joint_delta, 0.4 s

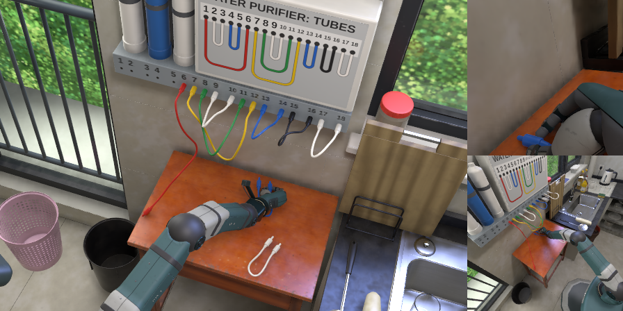R joints 14 62 75 -18 68, 832 -158 11, 70 40 -59, 47 -88 -4, 3, tips 16 33 124, 17 58 125, 6 44 69. Torso joints 513. Base. Camera -333 -455 1649, 59 22 -78, 40 -91 4

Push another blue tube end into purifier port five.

R498493593340561497t500508498i501492497m500500497 B500500500
